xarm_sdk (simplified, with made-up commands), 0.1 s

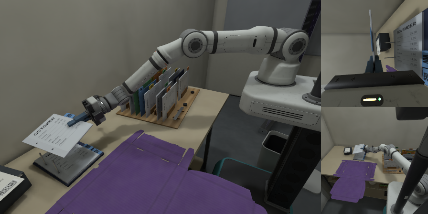R 695 634 156, 29 94 -20, 3 -22 -98, 3. Base. Camera 125 904 535, 45 -73 -51, -86 -51 -3
arm.set_servo_cartesian([695.3, 633.6, 155.6, -101.7, -5.3, -16.2])
arm.set_gripper_position(26)
base.move(0.0, 0.0, 0.0)

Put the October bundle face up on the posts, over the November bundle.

arm.set_servo_cartesian([697.8, 639.1, 119.9, -98.0, -4.0, -21.1])
arm.set_gripper_position(4)
